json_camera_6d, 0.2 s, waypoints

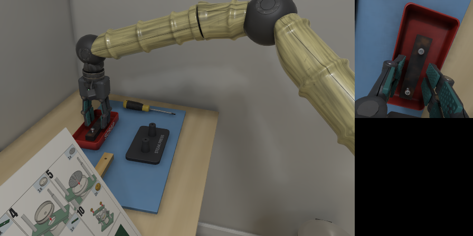R -261 3 920, -8 85 52, -98 -15 10, 42. Base. Camera 1360, 7 -85 -53
{"arm": {"position": [-0.261, 0.003, 0.920], "rotation": [-0.162, 0.502, -0.850, -0.984, -0.150, 0.098], "gripper": 0.042}, "base": [0.000, 0.000, 0.000]}

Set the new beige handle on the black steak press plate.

{"arm": {"position": [-0.250, 0.003, 0.885], "rotation": [-0.162, 0.504, -0.848, -0.984, -0.150, 0.099], "gripper": 0.042}, "base": [0.000, 0.000, 0.000]}
